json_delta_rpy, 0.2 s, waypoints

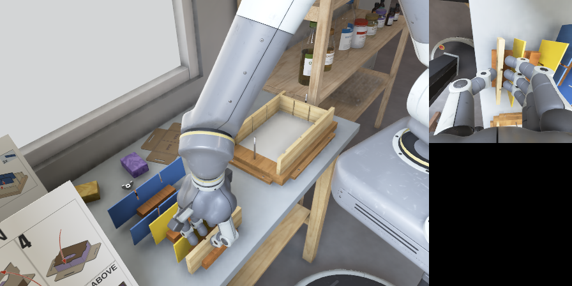R 275 376 79, 9 2 -100, 96 27 9, 14, tips 0 -20 176, 30 17 178, 0 17 178, -30 18 178. Camera -114 569 675, 67 -39 -62, -55 -84 -6

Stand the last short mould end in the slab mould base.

{"arm": {"position": {"x": 0.3, "y": -0.8, "z": -6.9}, "rotation": {"roll": 0.1, "pitch": 0.0, "yaw": 0.0}, "thumb": {"thumb_x": 0.0, "thumb_y": 0.1, "thumb_z": 0.1}, "index": {"index_x": 0.0, "index_y": 0.7, "index_z": 0.1}, "middle": {"middle_x": 0.0, "middle_y": -0.1, "middle_z": 0.0}, "ring": {"ring_x": 0.0, "ring_y": -0.1, "ring_z": 0.1}}}
